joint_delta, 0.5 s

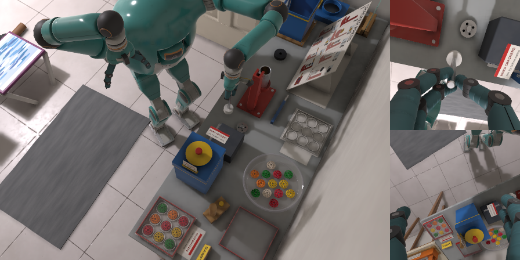R joints 24 142 40 88 -35 114 128, 337 -283 448, 0 0 -100, 0 100 0, 126, tips 0 -75 146, 12 74 147, -12 74 147. L joints 122 51 -72 99 -75 96 20, 479 56 183, 0 0 -100, 56 -83 0, 0, tips 0 8 145, 12 -10 146, -12 -4 145. Torso joints 394. Base. Camera 1050 -473 1440, -37 23 -90, 57 82 -2

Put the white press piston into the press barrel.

R498499499503499497500500 L572642548594626572621500t500493497i500506498m500504499 T501 B500500500
